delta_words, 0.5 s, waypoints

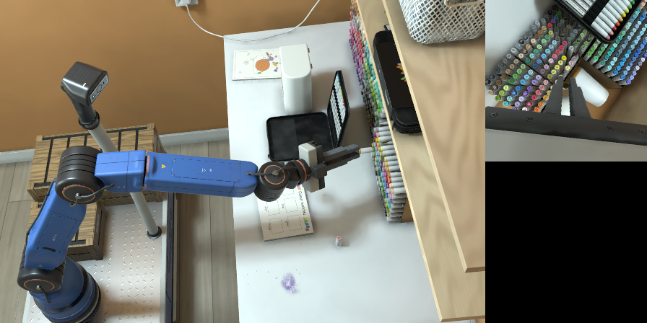R 179 1357 981, 86 21 46, -3 -88 47, 13. Camera 1544, -8 81 58, 99 10 0

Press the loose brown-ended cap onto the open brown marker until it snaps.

R right 8 down 5 away 30 tipaway 0 close 6
